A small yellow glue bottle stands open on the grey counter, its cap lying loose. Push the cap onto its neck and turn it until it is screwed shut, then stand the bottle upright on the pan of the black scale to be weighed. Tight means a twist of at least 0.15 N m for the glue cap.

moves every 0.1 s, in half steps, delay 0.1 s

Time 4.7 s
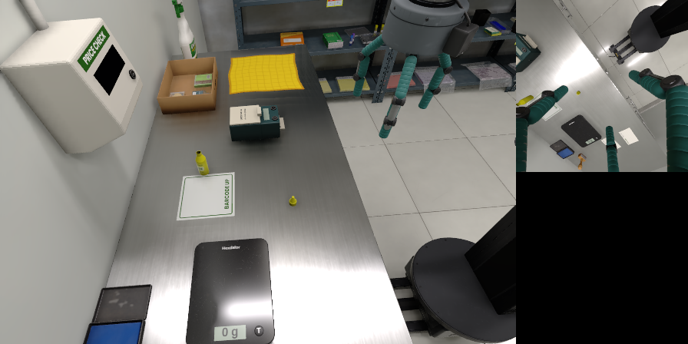C549 R557592364497600503599502516128e612545364

hold
B504500500
B515500500
B529500500
B543500500
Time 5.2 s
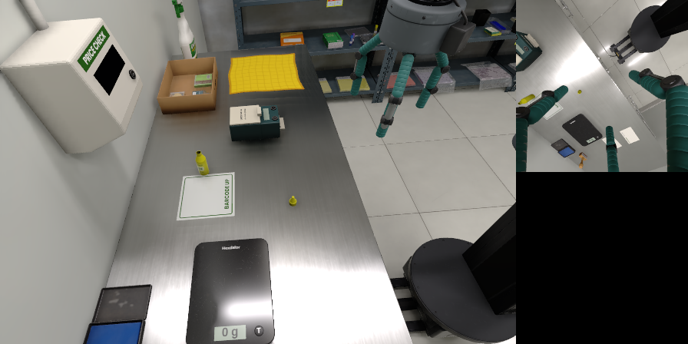C549 R552591364496600503599503516128e606544364

B552500500
B558500500
B560500500
B557500500
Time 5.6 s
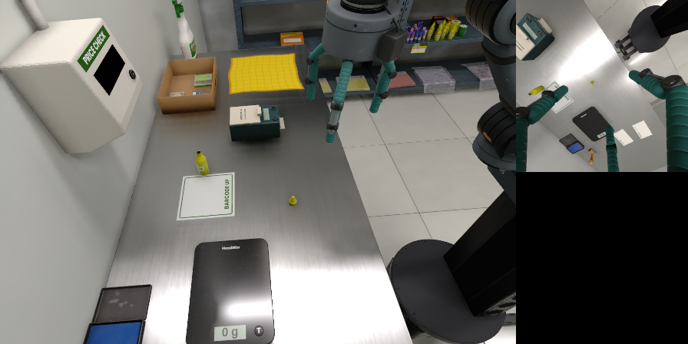C549 R527592363497600503599502516128e582545362

B551500500
B541500500
B529500500
B515500500
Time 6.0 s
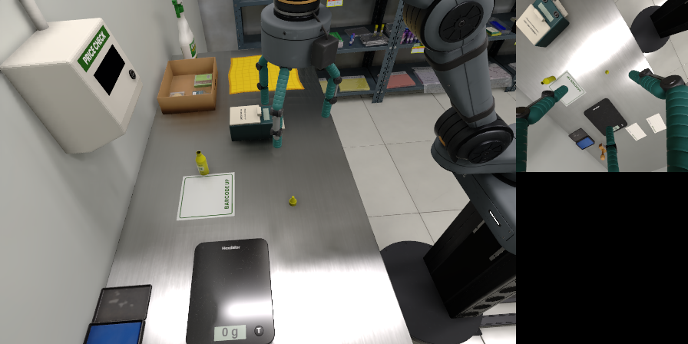C549 R508592362498600503599502516128e563545361

hold
hold
hold
hold
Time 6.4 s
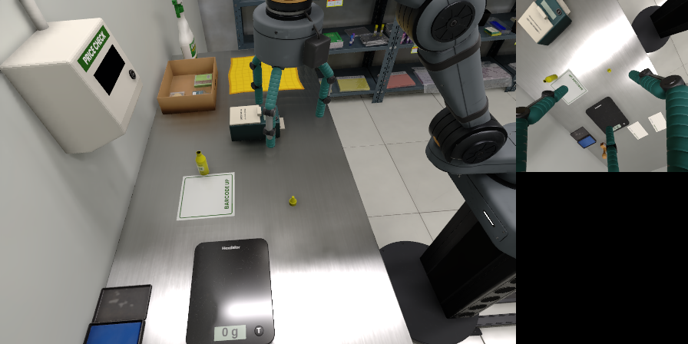C549 R508591362497600503599502516128e562545361

hold
hold
hold
R496512509500500502500
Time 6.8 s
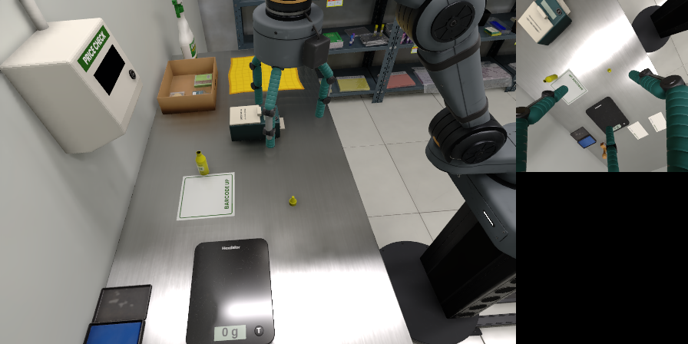C549 R508592362497600503599502516128e562545361

R490528519501502504489
R482540529501504512500
R473548533501506520478
R467550535501510529500
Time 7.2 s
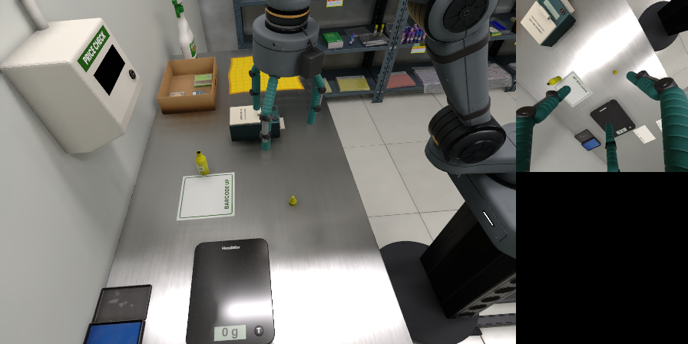C549 R504600367490599504599510514112e569541363

R463548536502512534481
R464540531501512537500
R465538527501510537481
R463536527500510535500
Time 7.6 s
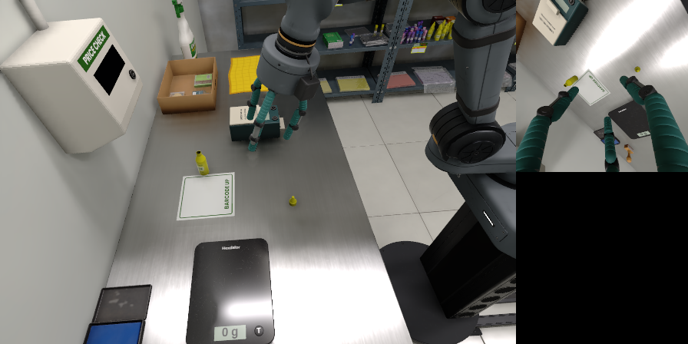C549 R496610374465594507594534506087e581536364

R463536527500510535484
R463534527498510535500
R463532525498510535485
R461532526498510535500
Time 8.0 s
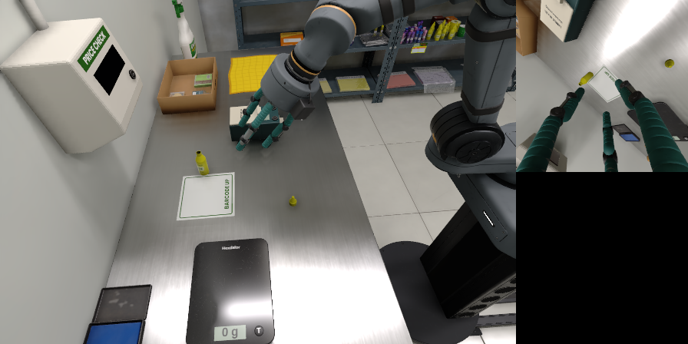C549 R488618380443582509582557498067e585536365

R456536523498508533493
R455538525498508533500
R453538528497506532500
R454536524497504523500
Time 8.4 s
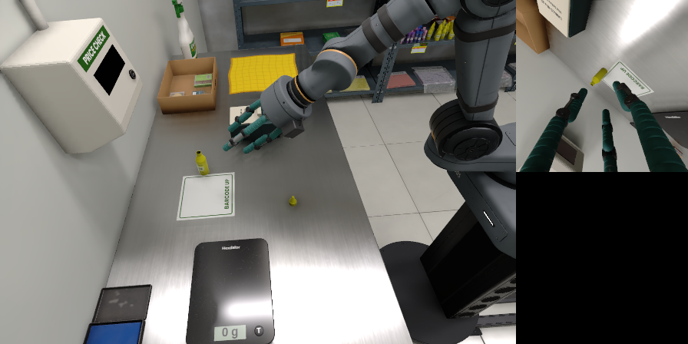C549 R478626385426566512566575493060e578538370

R455534517498502517500
R465528509
R474520504
R488510503
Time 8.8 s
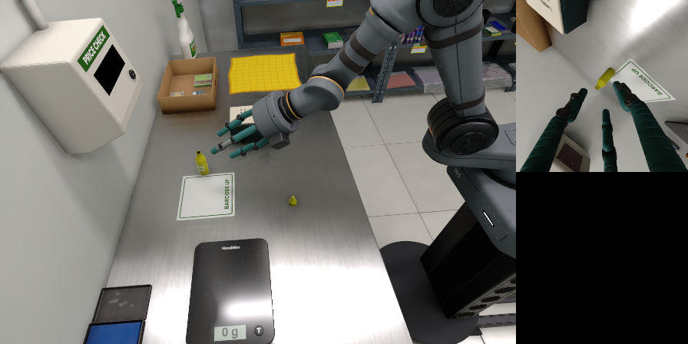C549 R471632388421560512560580491060e568542373

R496502501
hold
R500500498
hold
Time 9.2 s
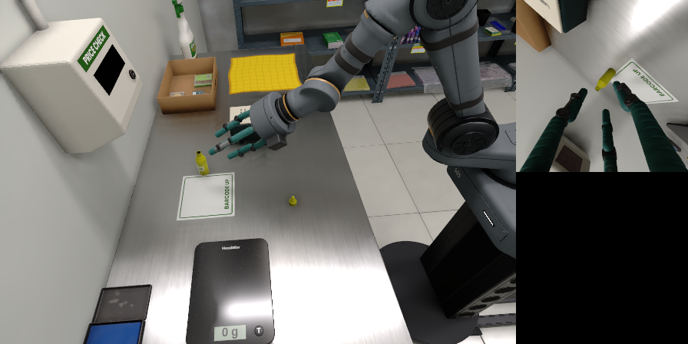C549 R470632388421560512560580492060e567542374

R494508501
R486518503
R477530506
R469536508
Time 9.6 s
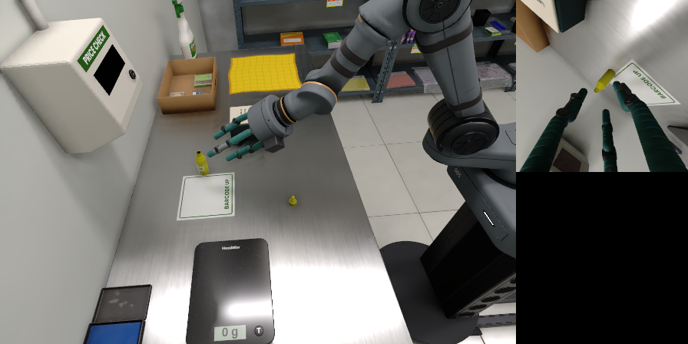C549 R467636388421560512560580492060e563545374

R467538508
R466536506498502500497
R468532506
R472528503500500502496
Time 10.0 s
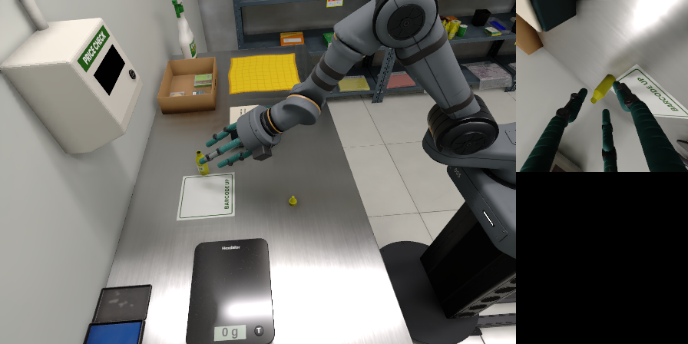C549 R460644390421561512560580490057e554552376

R476522504
R480516503
R486512503
R490508502
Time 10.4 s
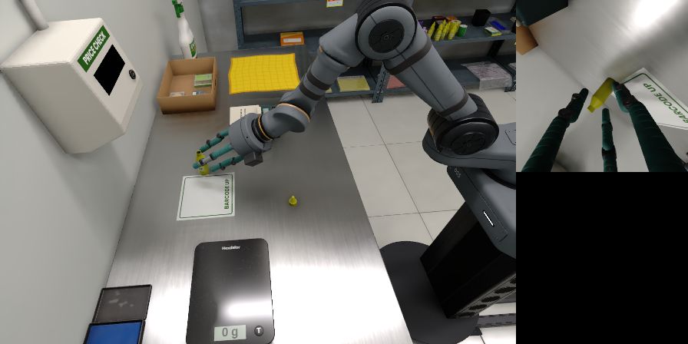C549 R456648391421560512559580491056e549556376

R494504501
hold
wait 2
R500500498500500500492
hold
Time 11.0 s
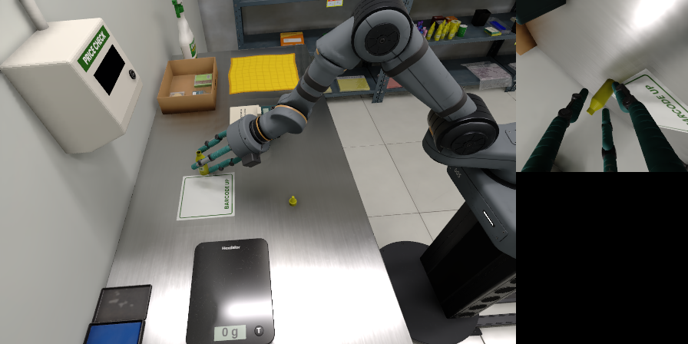C549 R455648391421560512559580491056e549556376

hold
hold
R500500500500500500482
hold
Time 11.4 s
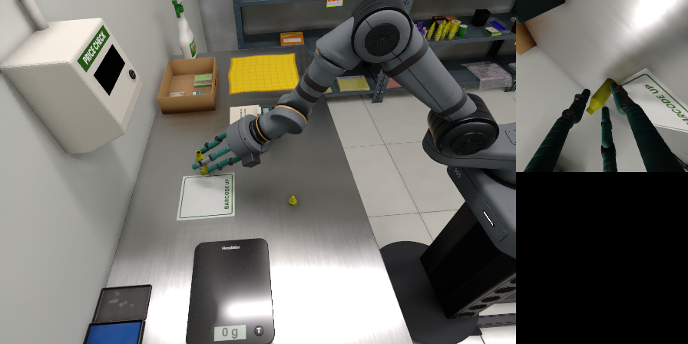C549 R455648391421560512559580491047e549556376

hold
hold
hold
hold
R502496500500500500497
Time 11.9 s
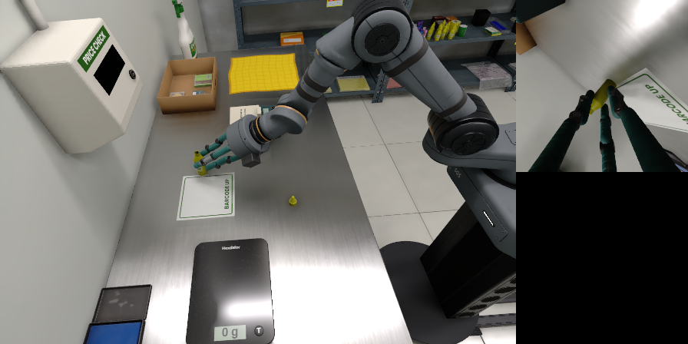C549 R455648390421560512559580491032e549556376

R504486499500498500500
R514478497500496500500
R528474495500494500500
R541474492500490500500
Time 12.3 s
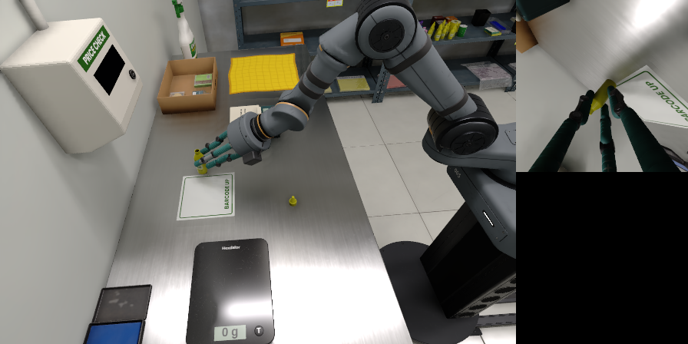C549 R457645390421560510559580492032e553553377

R555478489500488500500
R567484486500486500500
R574490484500482500500e550472527
R578498483500482498500e549476531
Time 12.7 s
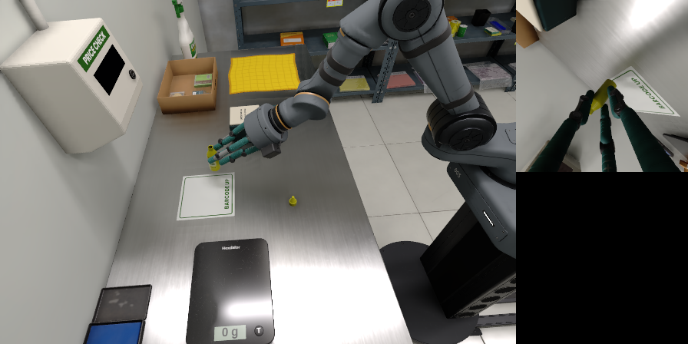C549 R470641387420560503560580498032e563546381

R579504485500482498500e542482527
R570510485500482500500e528488522
R562514485500484500500
R549518488498488499500
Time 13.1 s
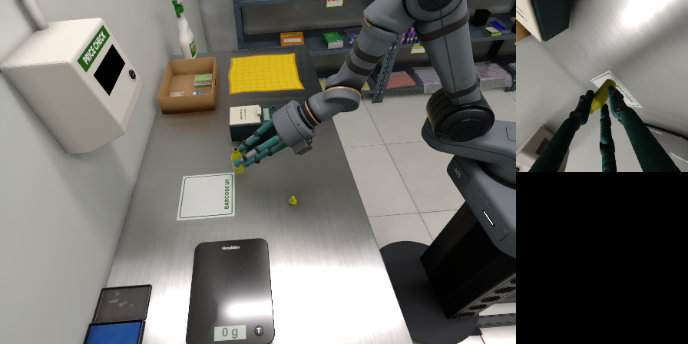C549 R486641384420560493559580506032e569543385

R537524493498492499500
R525526494500494500500e493512522
R514524497500496500500
R508518500
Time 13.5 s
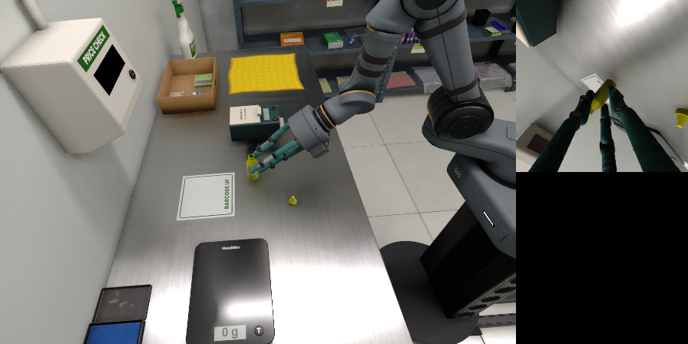C549 R493646382421560489559580509032e568545389

R504516499
R500512498
hold
hold
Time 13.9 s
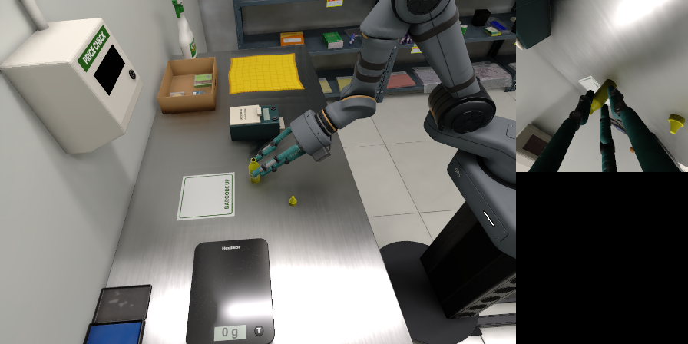C549 R493648382420559488558581509032e566547390

R500506500501500496518
hold
R498502500500500500500
hold
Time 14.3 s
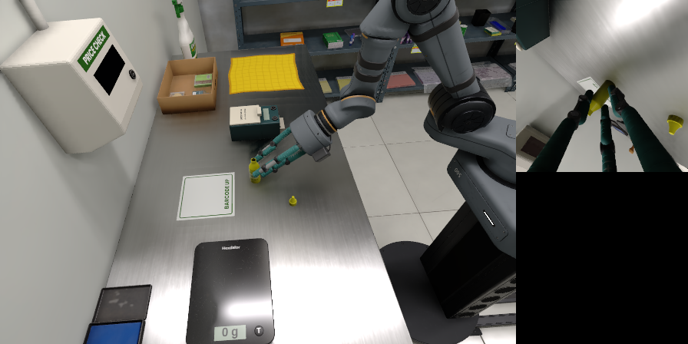C549 R493649382421560488560580509043e566547389

hold
R500500500
R502498500500500500506
R511486502e530488503
R521470501501500498500e561474504
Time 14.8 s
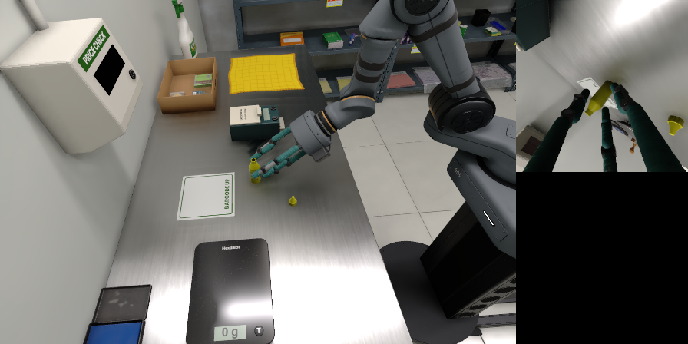C549 R494649382421560488559580509053e568546390

R533454500507502486500e595456491
R540446496512504474500e611448481
R536456487514504466500
R528470479515504459500
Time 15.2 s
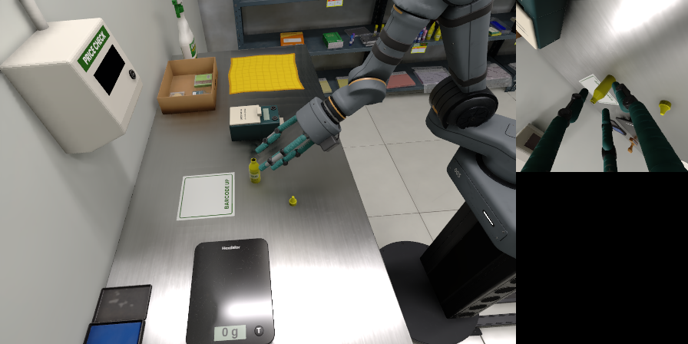C549 R501639382429570494569571512056e588537386

R524482472514504455500
R524490463511504454503
R524494463509504454503
R524498463505502453500
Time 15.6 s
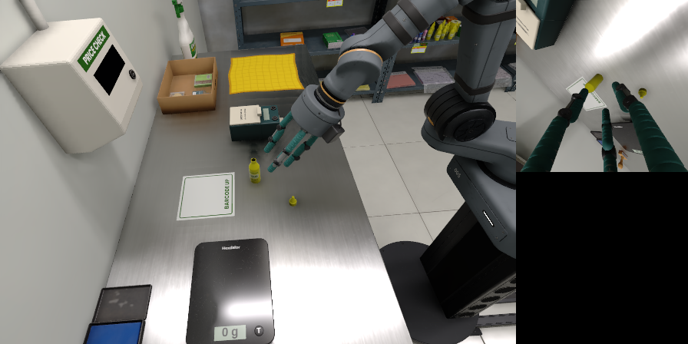C549 R506635376455589502588544516059e588535375

R525506459501500452500
R524514453497500455500
R523524449494500460500
R522532454494500466500
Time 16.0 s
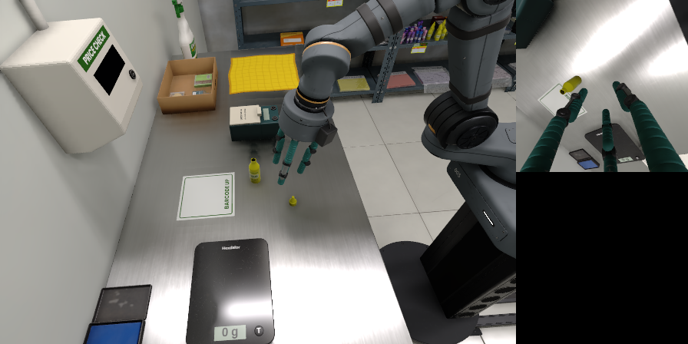C549 R512636366487599502598512515059e574539369

R515534470497500480500
R506530484498500492500
R504518493
R501506498
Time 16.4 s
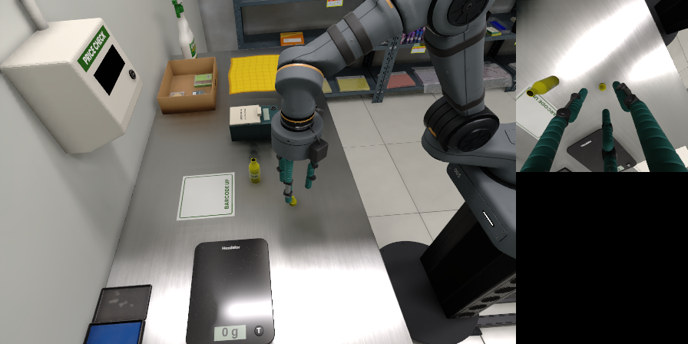C549 R515643360500600500599500515059e567542367

hold
hold
R500510500500484500480
R500520502500466500500
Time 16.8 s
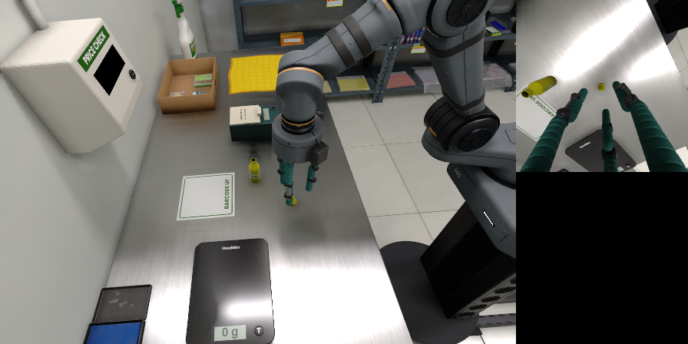C549 R515643360500600500599500516059e567543367

R499530502500448500500
R499536502500434500500
R499538502500432502500
R499534502500440502500
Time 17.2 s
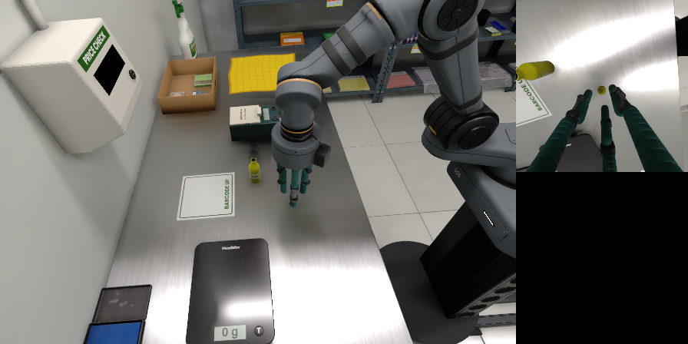C549 R514650361500600500583500555039e564545368

R500526502500452500500
R500522500500462500500
R500516500500478500500
R502512500500494500500
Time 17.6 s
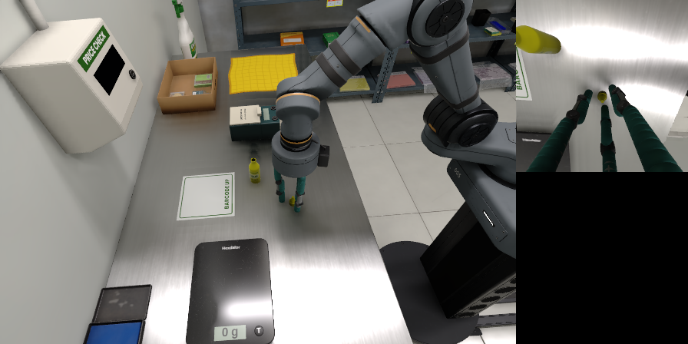C549 R514656361500600500560500580039e562547368

R500506500
hold
hold
R500504500500502500491
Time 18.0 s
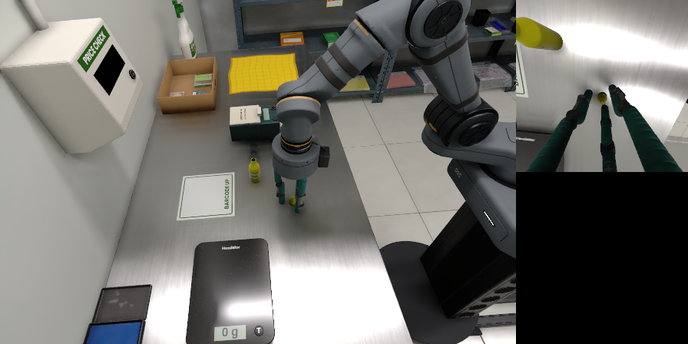C549 R514656361500600500559500581039e561547368

R500502500
R500500502498500500490
R500500500498500500465
hold
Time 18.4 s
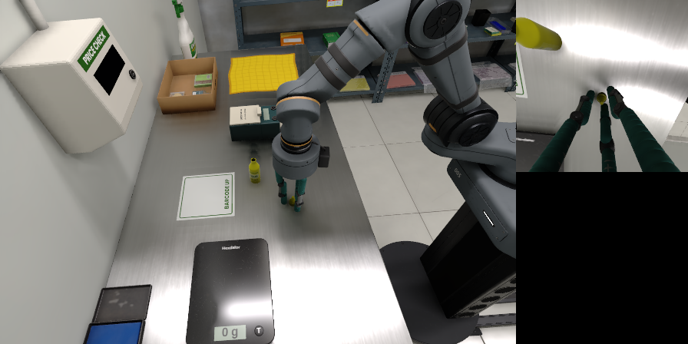C549 R515656361500600500559500581028e562547369

hold
R500500500
hold
hold
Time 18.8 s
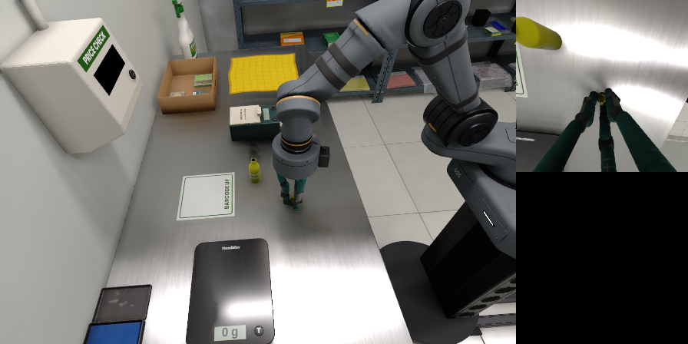C549 R515656361500600499559500581019e562547369

hold
R500492500
R498478500
R497460503
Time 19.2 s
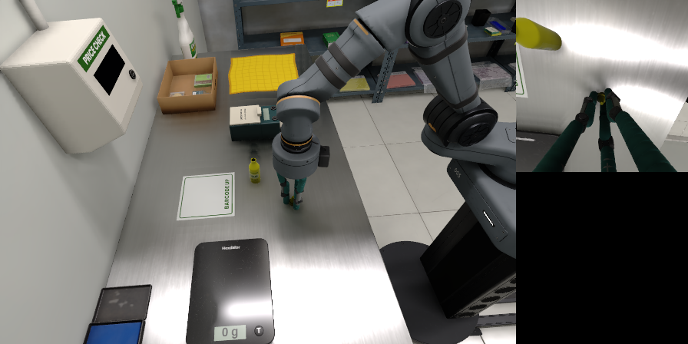C549 R515655361500600499559500580018e563546369

R497444505500502500500
R490430509500506500500
R480418517502510500500
R466414529502518500500
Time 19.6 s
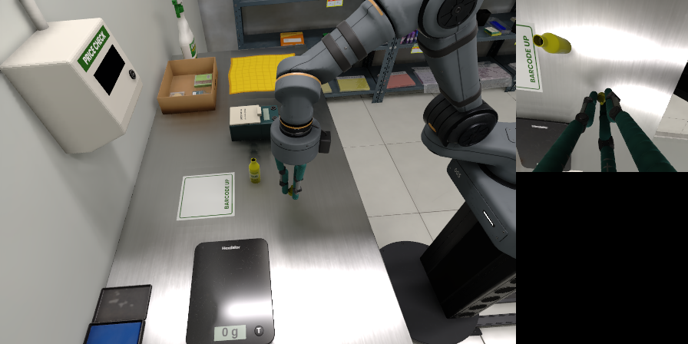C549 R513642363500600499562501579018e567543370

R454420538500524498500
R444436549500530498500
R433454555500532500500
R433474555500528500500
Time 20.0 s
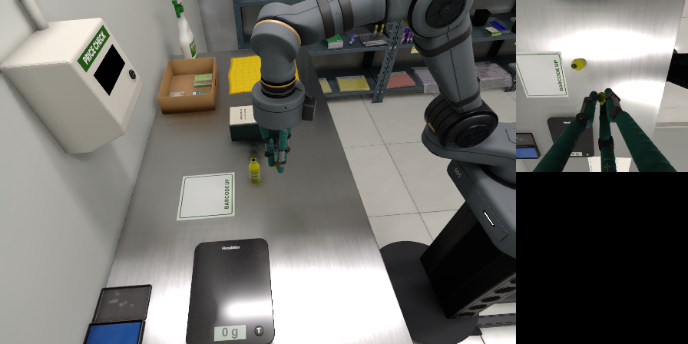C549 R502625371500600500575500566018e559548373

R440490550500522502500
R454502540502514501500
R468506528
R479506515500502502500
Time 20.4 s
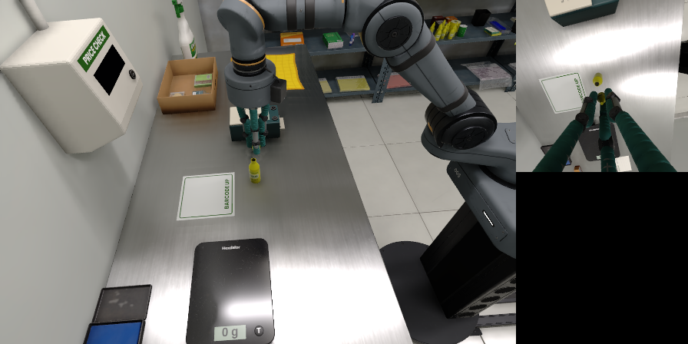C549 R491624381501600500584500554018e549557377

hold
R499500502
hold
R500500500
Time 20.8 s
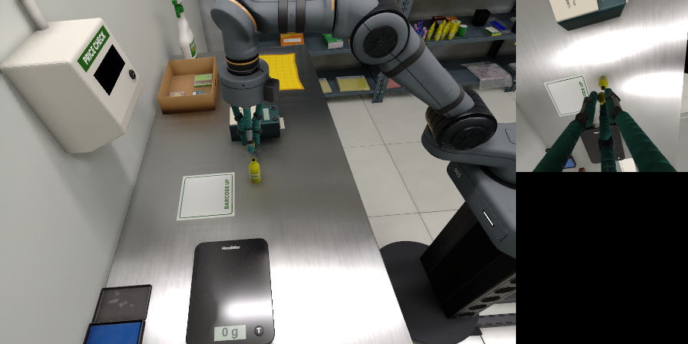C549 R489624382500600500584500554018e548557377

R500504500504500499500
R500512500510498500500
R501518494521492501500
R503522489532486503500
